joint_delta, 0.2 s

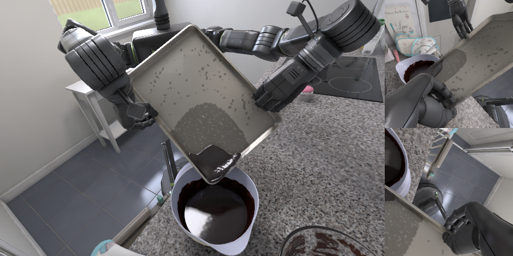R joints 117 8 -131 40 -30 115 -88, 494 -101 269, -60 60 -53, -3 -68 -74, 0, tips 16 44 122, 21 61 125, 4 56 125, -14 54 121, -27 56 109. L joints 94 21 -56 32 105 -116 -25, 527 195 270, -62 -9 -78, -41 89 22, 3, tips 16 -37 124, 22 -55 123, 5 -55 124, -12 -55 121, -28 -57 109. Torso joints 342. Camera 951 -54 543, -79 9 -61, 21 97 -13

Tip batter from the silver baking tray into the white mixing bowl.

R502499500500501500503500t501521490i499484493m500491496r501497499l500499500 L501499500500501499502497t505472487i499512495m500504499r500504499l500500500
